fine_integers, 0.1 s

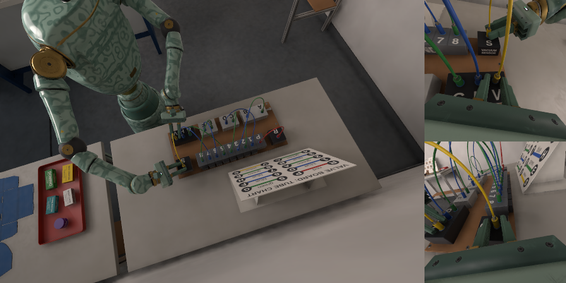R 598 -364 886, 60 72 -36, 77 -64 0, 24. L 504 -235 885, 31 -72 -62, -92 -39 0, 24. Base. Camera 863 -471 1801, -18 28 -94, 93 37 -7
59793,-36406,88642,-20391,-9516,-14032,2364,50400,-23525,88537,20546,-13586,9917,2364,0,0,0

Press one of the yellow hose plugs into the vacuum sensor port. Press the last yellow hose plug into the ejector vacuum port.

59297,-36931,88887,-20407,-9524,-14014,2364,50142,-22941,89103,20554,-13582,9913,2364,-1,-2,-1
